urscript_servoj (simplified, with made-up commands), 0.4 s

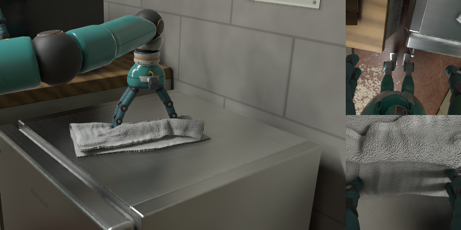R joints 119 59 -78 52 -83 94 48, 670 -313 871, 0 0 -100, -87 48 1, 126, tips 0 -74 146, 12 73 147, -12 73 147. L joints 151 42 -79 86 -58 99 -10, 438 -27 1057, 0 0 -100, 0 -100 0, 126, tips 0 75 145, 12 -74 147, -12 -74 147. Torso joints 338. Camera -43 -1039 1256, 70 63 -34, 68 -74 3
right: servoj([2.0696, 1.0381, -1.3692, 0.9038, -1.4437, 1.6390, 0.8383])
right: rq_move(0)
right: set_thumb([0.000, -0.074, 0.146])
right: set_index([0.012, 0.073, 0.147])
right: set_middle([-0.012, 0.073, 0.147])
left: servoj([2.6334, 0.7296, -1.3797, 1.5016, -1.0057, 1.7349, -0.1720])
left: rq_move(0)
left: set_thumb([0.000, 0.075, 0.145])
left: set_index([0.012, -0.074, 0.147])
left: set_middle([-0.012, -0.074, 0.147])
set_torso([0.338])

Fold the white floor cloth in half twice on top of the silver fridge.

right: servoj([2.0763, 0.9921, -1.3757, 0.8537, -1.4477, 1.6336, 1.0082])
right: rq_move(1)
right: set_thumb([0.000, -0.073, 0.146])
right: set_index([0.012, 0.072, 0.148])
right: set_middle([-0.012, 0.071, 0.147])
left: servoj([2.6333, 0.7287, -1.3799, 1.4993, -1.0059, 1.7355, -0.1734])
